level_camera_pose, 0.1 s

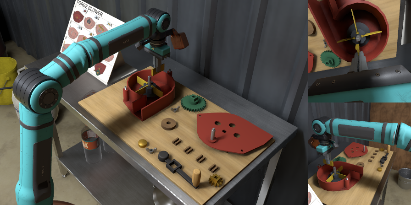R 10 822 1252, 0 100 -1, -68 1 74, 2. Base. Camera 959, 0 63 78, 100 0 0
R503706563500600499432501574002 B500500500

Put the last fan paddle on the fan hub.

R502712564500600500432500574000
